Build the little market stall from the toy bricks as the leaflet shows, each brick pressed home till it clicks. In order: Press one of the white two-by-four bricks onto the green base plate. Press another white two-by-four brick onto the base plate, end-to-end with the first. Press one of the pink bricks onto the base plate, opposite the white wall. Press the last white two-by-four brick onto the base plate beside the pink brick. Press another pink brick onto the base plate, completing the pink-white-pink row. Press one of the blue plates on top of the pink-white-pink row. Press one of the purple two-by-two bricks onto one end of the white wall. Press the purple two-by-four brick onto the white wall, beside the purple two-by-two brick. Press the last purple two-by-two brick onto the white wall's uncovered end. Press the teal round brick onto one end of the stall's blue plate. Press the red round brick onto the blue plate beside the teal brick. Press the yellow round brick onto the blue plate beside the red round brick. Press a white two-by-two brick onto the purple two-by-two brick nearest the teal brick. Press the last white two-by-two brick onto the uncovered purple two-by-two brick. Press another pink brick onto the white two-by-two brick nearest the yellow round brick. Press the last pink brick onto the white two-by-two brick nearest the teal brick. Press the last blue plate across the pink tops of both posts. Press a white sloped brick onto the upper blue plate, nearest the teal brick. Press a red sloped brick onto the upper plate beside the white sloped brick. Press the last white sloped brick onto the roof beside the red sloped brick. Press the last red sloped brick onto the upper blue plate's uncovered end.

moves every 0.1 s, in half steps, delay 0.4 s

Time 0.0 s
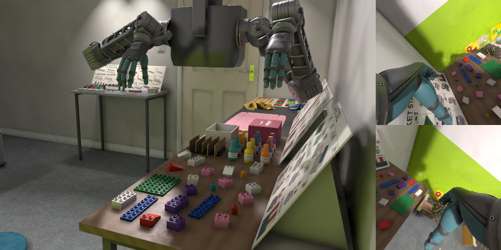C513 R458524512500600501462501407096t515488623i521606624m504606625r487607622e403503593 L559518468500600501537499593096t515512623i521394624m504394625r487393622e612527543

hold
R500496500 L500496500
R500488500e500488500 L500488500e500488500
R500474500e500474500 L500476500e500474500
R500462500e500462500 L500462500e500462500
R500454500e502456499 L500452500e500456497
R500446500e500452497 L500446500e498452494
R499450498e500454497 L500450500e499454496
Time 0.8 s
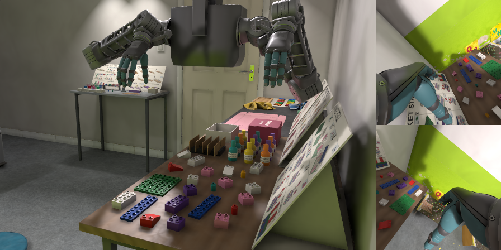C513 R458522512500600501462501407096t515488623i521606624m504606625r487607622e403502592 L559516468500600501537499593096t515512623i521394624m504394625r487393622e612527543

R500456500e500458500 L500456500e499458498
R500462500e500460500 L500462500e501460502
R500460500e500460500 L500460500e500460500
R500462500e500460500 L500462500e500460500
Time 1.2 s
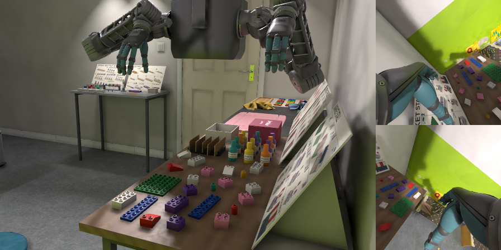C513 R458512512500600501462501407096t515488623i521606624m504606625r487607622e403493592 L559506468500600501537499593096t515512623i521394624m504394625r487393622e612518542

R500462500e500460500 L500462500e500460503
R500458500e500458500 L500458500e500458500
R500458500e500458500 L500458500e500458500
R500458500e500460500 L499460498e500458500
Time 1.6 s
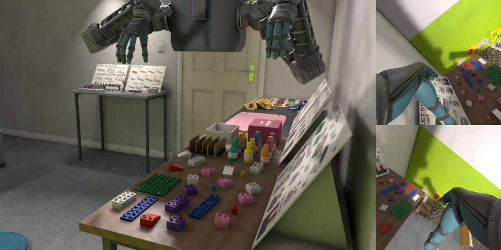C513 R458504512500600501462501407096t515488623i521606624m504606625r487607622e403485592 L559497468500600501537499593096t515512623i521394624m504394625r487393622e612509542

R500458500e500458500 L500460500e500458500
R500458500e500458500 L500458500e500458500
R500458500e500458500 L500456500e500458500
R500460500e500460500 L500460500e500458500
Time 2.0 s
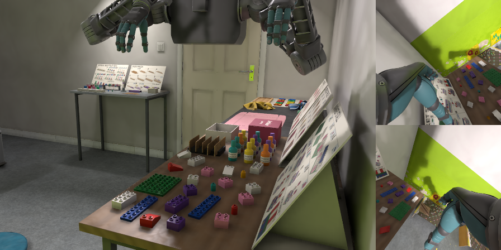C513 R458495511500600501462501407096t515488623i521606624m504606625r487607622e403476592 L559489468500600501537499593096t515512623i521394624m504394625r487393622e612501542

R500464500e500462503 L500464500e500462503
R500474500e498464504 L500474500e502466509
R500486500 L500484500e502478506
hold
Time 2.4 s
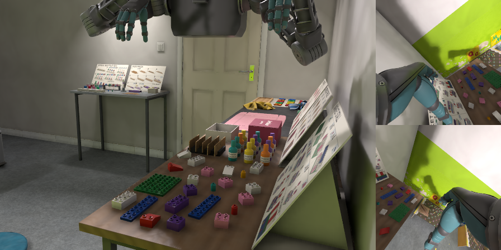C513 R458486512500600501462501407096t515488623i521606624m504606625r487607622e403467592 L559480468500600501537499593096t515512623i521394624m504394625r487393622e612492542

hold
hold
hold
R500500503 L501500502
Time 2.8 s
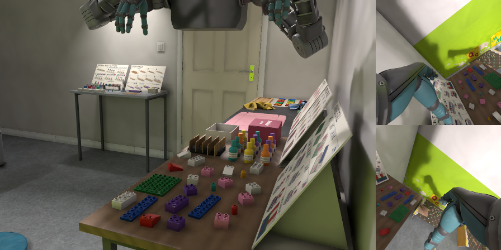C513 R458482512500600501462501407096t515488623i521606624m504606625r487607622e403460592 L559475468500600501537499593096t515512623i521394624m504394625r487393622e612485543

R499508508500496500500 L500508510502500499500
R496522518500492500500 L502516522506500498500
R493540533500486500500 L504528538510500497500
R490558549500480500500 L505540552513500494500
R486580567500470500500 L507558573518500491500e545502541
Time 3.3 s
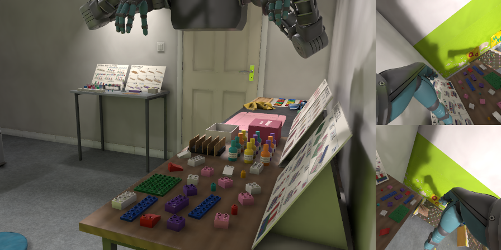C513 R458482512500600501462501407096t515488623i521606624m504606625r487607622e403461593 L559475468500600501537499593096t515512623i521394624m504394625r487393622e612485543

R483594579500464500500 L507568589523500490500e573482547
R486602585500462500500 L509572595525500490500e584466548
R486602585500462500500 L509574595525500490500e567476549
R483602585500464500500 L509574595525500490500e557474547
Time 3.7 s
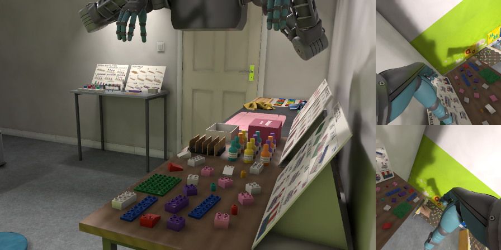C513 R457489518500600501471501404096t515488623i521606624m504606625r487607622e398464601 L560481476502600507537493592096t515512623i521394624m504394625r487393622e614488547

R481602586500464500500 L507574596524500491500e549480546
R484604586500462500500 L510572594524500491500e534492547
R486602585499462498500 L509572589524500491500e520504548
R483600585499464498500 L505560578518500494500
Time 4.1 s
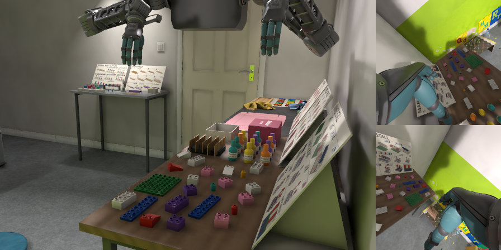C513 R454510535500600500497500400096t515488623i521606624m504606625r487607622e390466623 L562495495510597523536475590096t515512623i521394624m504394625r487393622e629483557

R485598581500466500500 L507548563512500496500
R488586568500476500500 L506536546
R489568554500486500500 L504526535
R491548540 L503518526
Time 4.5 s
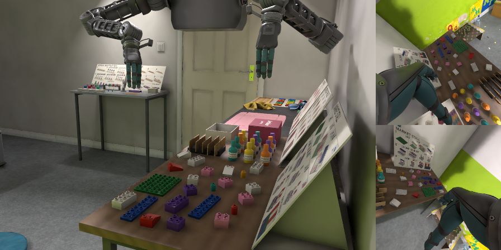C513 R451531553499600500524500403096t515488623i521606624m504606625r487607622e386462643 L564510515516591539534458584096t515512623i521394624m504394625r487393622e636481568

R494536531 L502514519
R496526521
R497520515 L500502503
R498510507
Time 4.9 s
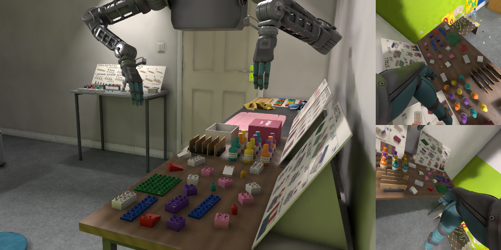C513 R448548568500600499541500409096t515488623i521606624m504606625r487607622e386460652 L565518526517588544533453582096t515512623i521394624m504394625r487393622e639481576

R500504503
hold
hold
B502500503
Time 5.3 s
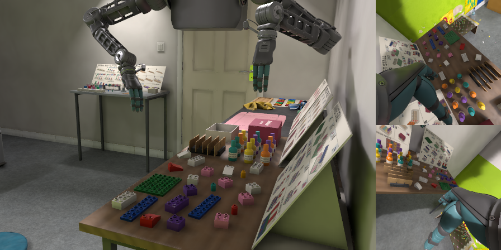C513 R447555573500600499542500409096t515488623i521606624m504606625r487607622e386460654 L566520529517588543533453582096t515512623i521394624m504394625r487393622e640481578

B509500511
B519500523
B530500536
B539499548
B548497558
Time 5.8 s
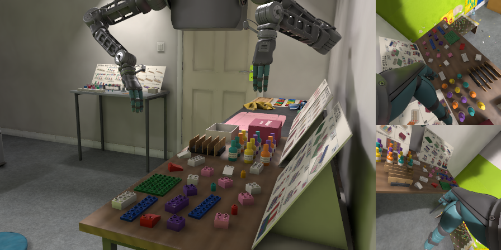C513 R447555573500600500542500409096t515488623i521606624m504606625r487607622e386460654 L566520529517588544533453582096t515512623i521394624m504394625r487393622e640481578

B556494566
B562491573
B565487578
B567483581
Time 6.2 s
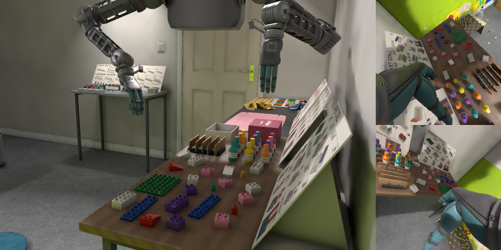C513 R448555556500600500550500414096t515488623i521606624m504606625r487607622e380460631 L571520523513588545525453585096t515512623i521394624m504394625r487393622e640481579

B567480581
B564476580
B559473577
B553472572
